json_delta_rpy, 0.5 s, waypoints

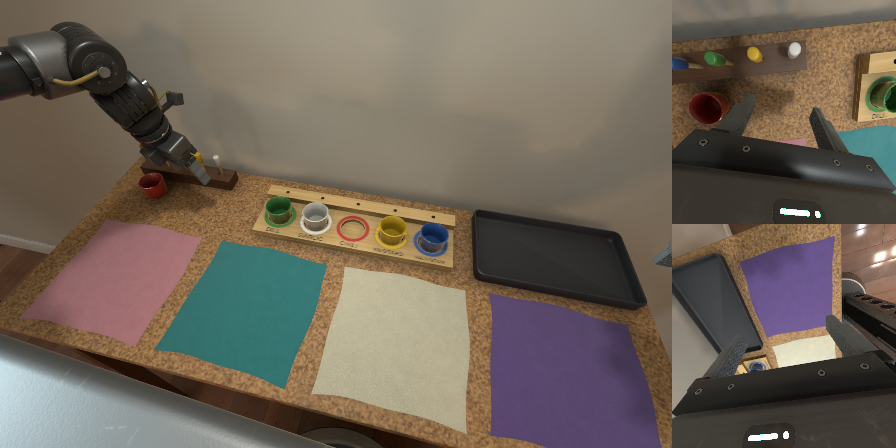R 400 -330 1093, 0 0 -100, -100 -1 0, 110. L 567 486 952, 24 -7 -97, -28 -96 0, 76. Base. Head 16 51. Camera 123 21 1446, 61 17 -78, 27 -96 0

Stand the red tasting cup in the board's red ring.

{"right": {"position": {"x": 0.0, "y": -0.3, "z": 0.0}}, "left": {"position": {"x": -1.3, "y": 130.6, "z": -10.5}, "rotation": {"roll": 0.1, "pitch": -0.6, "yaw": 3.7}}}
